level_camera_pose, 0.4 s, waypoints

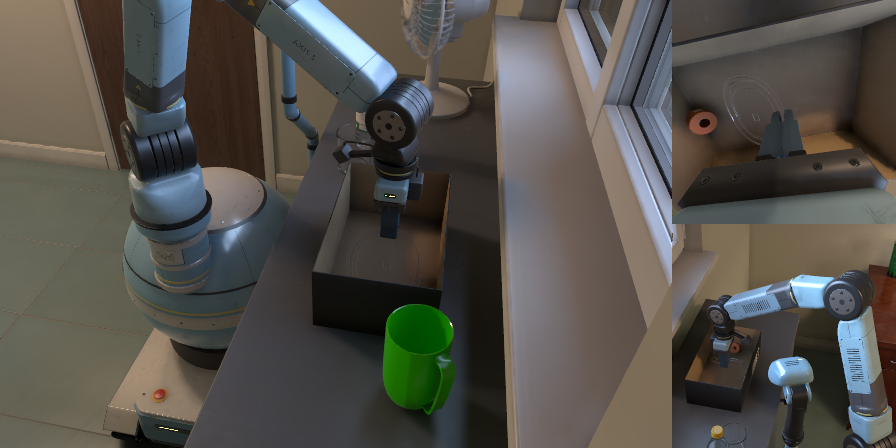R 98 612 769, 0 100 5, 20 -5 98, 5. Camera 693, 1 62 79, 100 -1 0
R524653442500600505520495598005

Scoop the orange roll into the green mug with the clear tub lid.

R522661432494597475519525595000
